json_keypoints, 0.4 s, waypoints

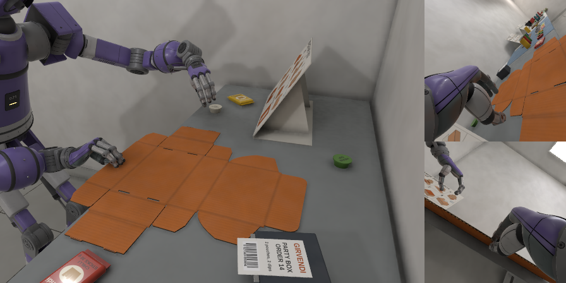R 503 -24 856, 90 18 -40, 39 8 92, 0, tips 15 41 124, 19 54 125, 4 55 125, -13 54 122. L 642 241 976, 47 -27 -84, -48 72 -50, 45, tips 15 -17 125, 21 -76 126, 4 -77 125, -12 -77 122. Base. Camera 1082 -598 1336, -39 79 -47, 90 44 0
{"right": {"points": [394.6, -45.2, 903.4, 498.9, -24.8, 846.8, 506.7, -23.3, 865.2], "thumb": [14.8, 41.3, 123.6], "index": [18.5, 54.4, 125.2], "middle": [4.3, 55.2, 125.0], "ring": [-12.8, 53.7, 122.0]}, "left": {"points": [585.6, 274.1, 1076.2, 627.1, 264.7, 959.4, 657.9, 218.2, 992.0], "thumb": [14.7, -16.8, 124.8], "index": [21.0, -76.1, 125.6], "middle": [3.8, -76.7, 124.9], "ring": [-12.4, -76.7, 121.6]}, "base": [0.0, 0.0, 0.000]}

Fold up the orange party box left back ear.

{"right": {"points": [375.0, -46.5, 932.9, 478.6, -26.0, 875.1, 486.6, -24.5, 893.4], "thumb": [19.3, 72.0, 107.2], "index": [19.9, 34.1, 115.8], "middle": [5.1, 44.7, 119.8], "ring": [-11.8, 47.4, 119.6]}, "left": {"points": [616.3, 277.5, 1039.6, 658.6, 254.4, 925.0, 686.6, 209.7, 962.7], "thumb": [14.6, -17.1, 124.8], "index": [20.9, -76.3, 124.9], "middle": [3.8, -77.1, 125.0], "ring": [-12.5, -76.6, 121.6]}}
